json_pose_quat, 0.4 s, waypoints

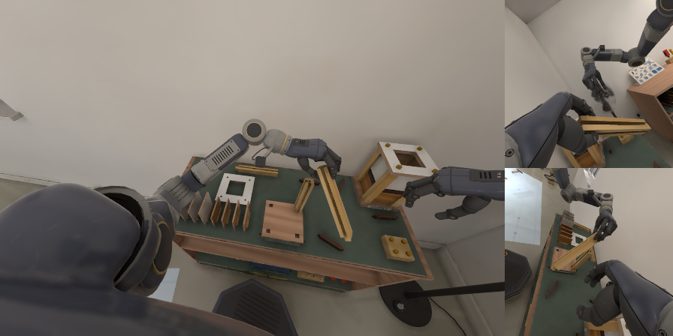R 443 -266 387, 0 0 -100, 23 97 0, 44, tips 15 17 124, 24 76 125, 6 76 125, -10 40 66, -21 39 59. L 463 -37 370, 2 -66 -75, -13 74 -66, 23, tips 15 -28 124, 25 -65 126, 6 -66 125, -10 -42 56, -22 -42 51. Base. Camera 104 31 752, 59 27 -76, 41 -91 0
{"right": {"position": [0.443, -0.266, 0.387], "rotation": [0.001, -0.117, -0.993, -0.002], "gripper": 0.044, "thumb": [0.015, 0.017, 0.124], "index": [0.024, 0.076, 0.125], "middle": [0.006, 0.076, 0.125], "ring": [-0.010, 0.040, 0.066], "little": [-0.021, 0.039, 0.059]}, "left": {"position": [0.463, -0.037, 0.370], "rotation": [0.016, 0.065, -0.933, 0.353], "gripper": 0.023, "thumb": [0.015, -0.028, 0.124], "index": [0.025, -0.065, 0.126], "middle": [0.006, -0.066, 0.125], "ring": [-0.010, -0.042, 0.056], "little": [-0.022, -0.042, 0.051]}, "base": [0.000, 0.000, 0.000]}

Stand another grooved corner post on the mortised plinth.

{"right": {"ring": [-0.010, 0.040, 0.065]}, "left": {"position": [0.409, -0.067, 0.375], "rotation": [-0.070, -0.168, -0.932, 0.313], "gripper": 0.008, "thumb": [0.020, -0.053, 0.115], "index": [0.022, -0.050, 0.121], "middle": [0.006, -0.055, 0.121], "ring": [-0.011, -0.042, 0.056], "little": [-0.021, -0.041, 0.051]}}
